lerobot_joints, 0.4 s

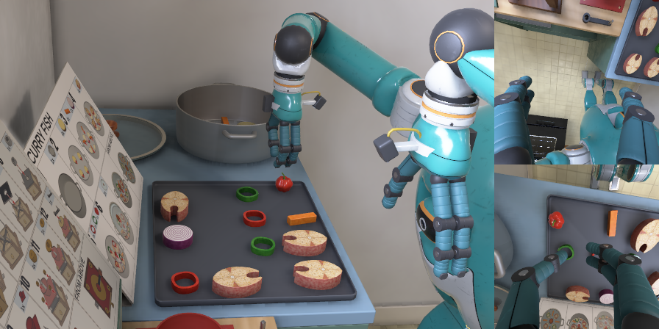R joints 112 93 -59 130 113 -98 -28, 379 -257 117, 0 -2 -100, -8 100 -2, 28, tips 0 -23 146, 12 22 147, -12 22 147. L joints 155 89 -86 113 -51 108 -28, 376 244 264, 0 0 -100, 0 -100 0, 126, tips 0 75 145, 12 -74 147, -12 -74 147. Torso joints 371. Base. Camera 776 783 651, -27 -85 -45, -96 26 8
{"right_j1.pos": 112.1, "right_j2.pos": 92.7, "right_j3.pos": -58.9, "right_j4.pos": 129.9, "right_j5.pos": 112.8, "right_j6.pos": -98.2, "right_j7.pos": -27.9, "right_grip.pos": 22, "right_thumb_x.pos": 0.0, "right_thumb_y.pos": -22.7, "right_thumb_z.pos": 145.5, "right_index_x.pos": 11.5, "right_index_y.pos": 22.0, "right_index_z.pos": 146.5, "right_middle_x.pos": -11.5, "right_middle_y.pos": 21.9, "right_middle_z.pos": 146.6, "left_j1.pos": 155.4, "left_j2.pos": 88.6, "left_j3.pos": -86.1, "left_j4.pos": 113.0, "left_j5.pos": -51.0, "left_j6.pos": 107.7, "left_j7.pos": -27.7, "left_grip.pos": 100, "left_thumb_x.pos": 0.0, "left_thumb_y.pos": 75.1, "left_thumb_z.pos": 145.4, "left_index_x.pos": 11.5, "left_index_y.pos": -74.1, "left_index_z.pos": 146.5, "left_middle_x.pos": -11.5, "left_middle_y.pos": -74.1, "left_middle_z.pos": 146.5, "t1.pos": 371.2, "forward.pos": 0.0, "left.pos": 0.0, "turn_left.pos": 0.0}

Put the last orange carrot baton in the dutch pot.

{"right_j1.pos": 113.7, "right_j2.pos": 78.4, "right_j3.pos": -61.9, "right_j4.pos": 136.4, "right_j5.pos": 109.4, "right_j6.pos": -94.0, "right_j7.pos": -10.2, "right_grip.pos": 22, "right_thumb_x.pos": 0.0, "right_thumb_y.pos": -22.6, "right_thumb_z.pos": 145.5, "right_index_x.pos": 11.5, "right_index_y.pos": 21.3, "right_index_z.pos": 146.4, "right_middle_x.pos": -11.5, "right_middle_y.pos": 22.0, "right_middle_z.pos": 146.6, "left_j1.pos": 155.4, "left_j2.pos": 88.5, "left_j3.pos": -86.1, "left_j4.pos": 113.1, "left_j5.pos": -51.0, "left_j6.pos": 107.5, "left_j7.pos": -27.7, "left_grip.pos": 100, "left_thumb_x.pos": 0.0, "left_thumb_y.pos": 75.1, "left_thumb_z.pos": 145.4, "left_index_x.pos": 11.5, "left_index_y.pos": -74.1, "left_index_z.pos": 146.5, "left_middle_x.pos": -11.5, "left_middle_y.pos": -74.1, "left_middle_z.pos": 146.5, "t1.pos": 371.8, "forward.pos": -0.1, "left.pos": -0.2, "turn_left.pos": 0.0}
